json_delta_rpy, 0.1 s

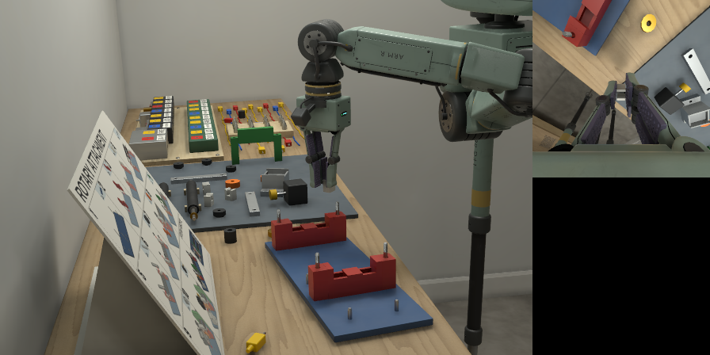R 606 130 96, 0 -1 -100, 59 -81 1, 13. Base. Camera 1058 1336 483, -26 -92 -29, -96 29 -5

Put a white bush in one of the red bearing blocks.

{"arm": {"position": {"x": 6.5, "y": 10.5, "z": 2.4}, "rotation": {"roll": 0.0, "pitch": 0.0, "yaw": -3.9}, "grip": 0.07}}
